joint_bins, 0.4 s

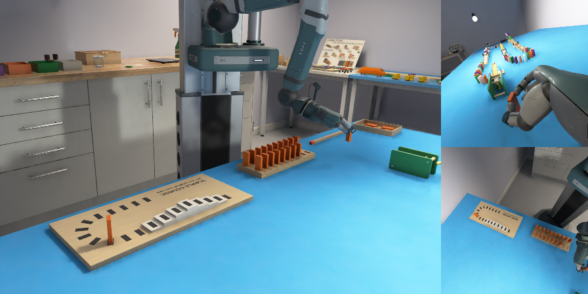R joints -42 68 128 -81 69, 394 348 100, 10 84 -54, 99 -11 1, 9, tips 17 29 106, 18 62 108, 7 44 68. Torso joints 722. Base. Camera 1411 -435 433, -90 29 -31, 30 95 2

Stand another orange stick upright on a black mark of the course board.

167 131 139 115 128 17 128 128 128 128 128 128 128 128 128 128 128 128 128
